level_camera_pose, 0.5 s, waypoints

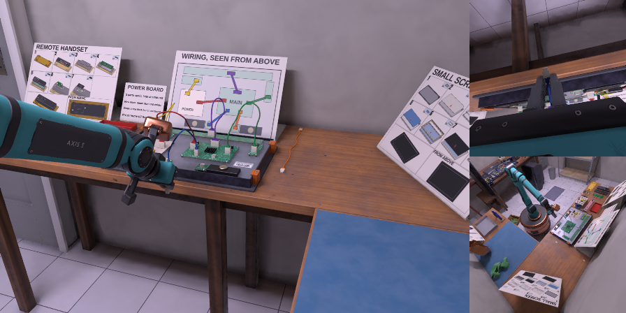R -183 519 898, 21 74 64, -95 0 30, 11. Base. Camera 1347, 0 44 90, 100 1 0
R454630475521574564405500530011 B500500500

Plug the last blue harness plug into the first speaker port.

R449613484518579558405500530000
